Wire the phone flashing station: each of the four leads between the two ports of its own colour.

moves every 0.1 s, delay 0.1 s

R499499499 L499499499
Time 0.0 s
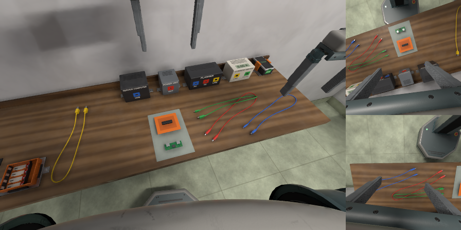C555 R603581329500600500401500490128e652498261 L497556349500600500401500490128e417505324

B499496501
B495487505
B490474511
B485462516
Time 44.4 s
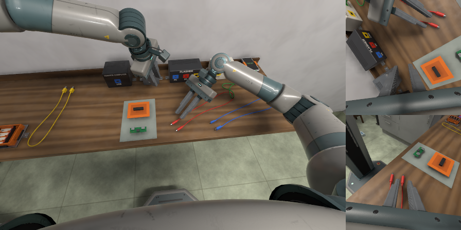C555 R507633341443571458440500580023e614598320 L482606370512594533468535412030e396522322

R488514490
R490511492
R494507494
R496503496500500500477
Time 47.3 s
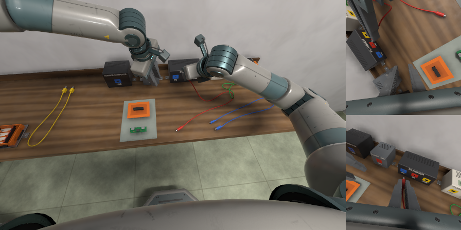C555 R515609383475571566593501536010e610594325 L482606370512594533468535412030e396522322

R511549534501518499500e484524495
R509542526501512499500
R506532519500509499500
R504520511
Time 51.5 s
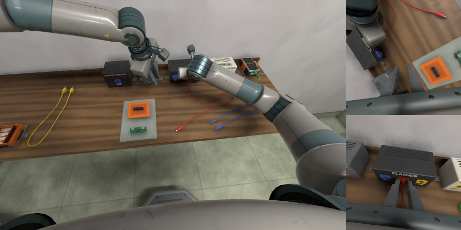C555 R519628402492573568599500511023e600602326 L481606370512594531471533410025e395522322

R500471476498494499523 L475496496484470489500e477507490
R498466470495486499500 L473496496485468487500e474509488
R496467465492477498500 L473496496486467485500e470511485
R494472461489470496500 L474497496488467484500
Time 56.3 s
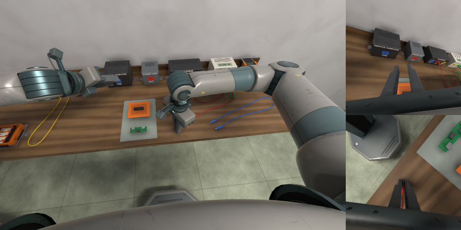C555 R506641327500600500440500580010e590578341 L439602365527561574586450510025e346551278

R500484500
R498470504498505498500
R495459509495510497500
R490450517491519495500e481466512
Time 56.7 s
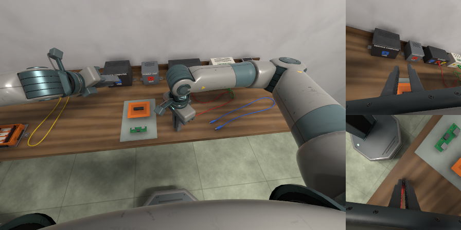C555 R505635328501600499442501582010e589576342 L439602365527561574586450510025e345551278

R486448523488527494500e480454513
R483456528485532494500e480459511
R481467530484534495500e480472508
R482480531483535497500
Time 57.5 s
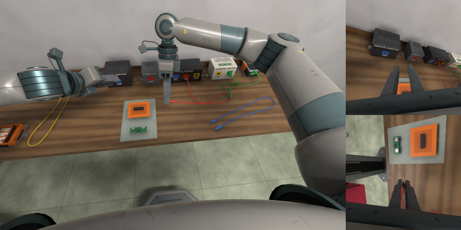C555 R493614347495592462512538592010e578560347 L439602365527561574586450510025e346551278

R481501530484535506500
R482502531485535508500
R482503531486535509500 L503500499
R482503531487535511500 L513503500
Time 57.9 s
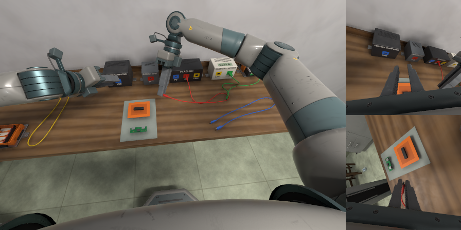C555 R487615358471583452543556571010e578566346 L439602365527561574586450510025e346551277

R482503530488535512500 L526507501
R483503531489535514500 L541512503e527510543
R483503531490535515500 L552515505500500501500
R483503531492535516500 L558517505
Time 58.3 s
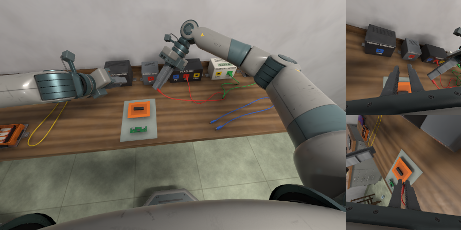C555 R480616369441570459557572540010e585575343 L448605366527561574586450510025e350554285

R482503530494534516500 L559518505e548521555
R484501526496531515500 L552515504e545519546
R487500520497525512500 L542512503500499500500e538515536
R492499512499516508500 L526507501
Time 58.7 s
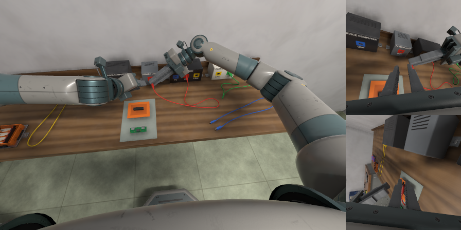C555 R473618379418555482553584512010e593585337 L467611368526562574586451511025e364560303

hold
hold
hold
hold
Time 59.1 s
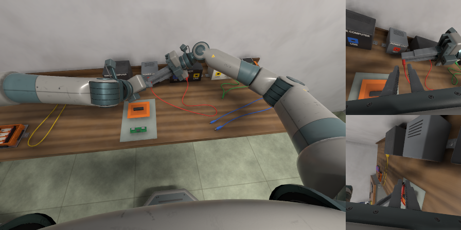C555 R472618382414550490550587506010e596589334 L472613368526562574586451511025e371563309

hold
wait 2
R499499498
L499499499
hold
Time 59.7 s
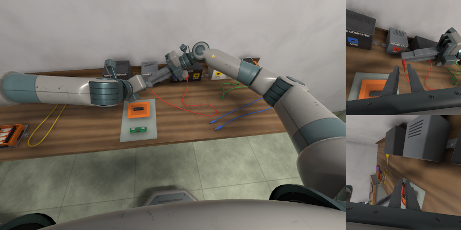C555 R472618382414550490550586506010e596589334 L472613368526562574586450511025e371563309

hold
hold
L503503504
R500499499 L506508509501500500500
L508512515
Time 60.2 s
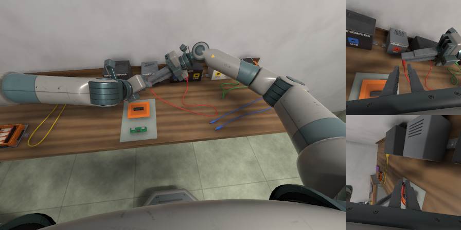C555 R472618382414550490550586506010e596589335 L472613369526562574586450511025e371564309

L508513516
L507511514e506507505
L505508510e505504504
L503505506500500499500e503502502
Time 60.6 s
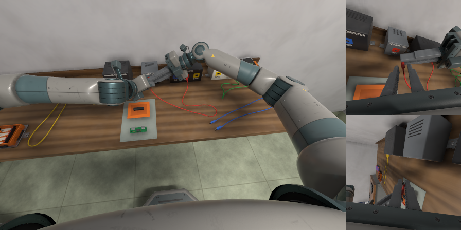C555 R472618382414550490550586506010e596589334 L474617374526561575586450511025e374566311

L502502503500500499475
hold
hold
hold
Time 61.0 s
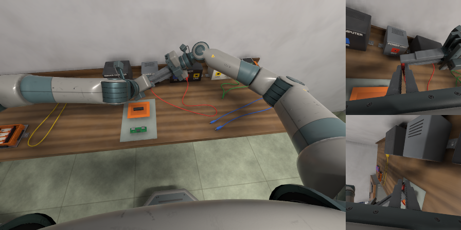C555 R472618382414550490550586506010e596589334 L475619376526561575586450511010e374567311

R500499499500500500513
hold
R500499499
hold
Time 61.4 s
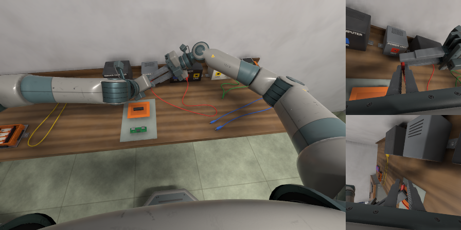C555 R472618382414550490550586506023e596589334 L475619376527561575586450511009e374567311

R501498499
R507495500
R514491501 L500500500500500501500
R523486501 L499503503500500505500
R530483499501502499500 L498506506499500509500
R538480491503505497500 L498511510498500514500
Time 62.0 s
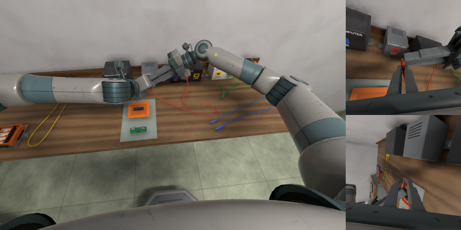C555 R476616382414550490550586506023e599588334 L475620377526562574586451511009e375567312

R545478482506508494500 L498513513498500517500e526486521
R549476474508510492500 L497515515498500520500
R551476469509511491500 L496516515498500521500
R550477467509511491500 L495516515498500521500
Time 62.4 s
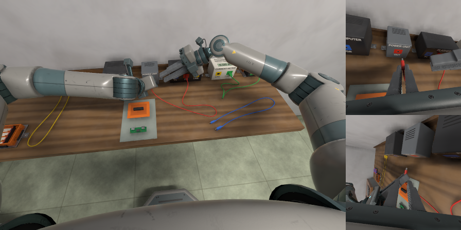C555 R490609378417555500555583507023e615580328 L474624381514567573594468512009e382562318

R548478468509510491500 L495516515498500520500
R542480472508509492500 L496514514498500518500
R534484477507507494500 L497512511498500515500
R521489485504504496500 L498507507499500509500e518494509
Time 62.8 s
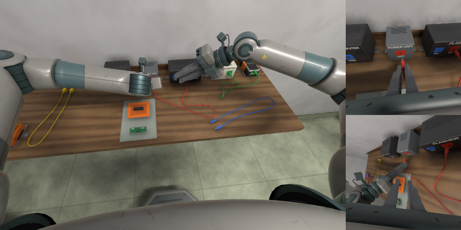C555 R507601368424563518565576508023e633569317 L472630387497570571599492512009e393560325

Le508497504
L498500500500500501500
R499499499
hold
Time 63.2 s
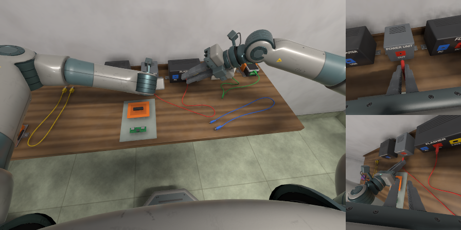C555 R512599364427565523568573508023e638566313 L472632389492571570599500512009e397559327

hold
L499498503
L497498507499500500500
L496498509
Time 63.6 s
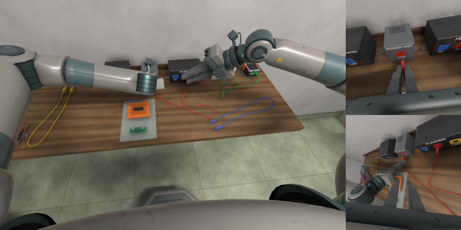C555 R512599364427565522568573508023e638566313 L472632389492571570599500512009e397559327

L497498508
L498499505
L499499504
L499499503
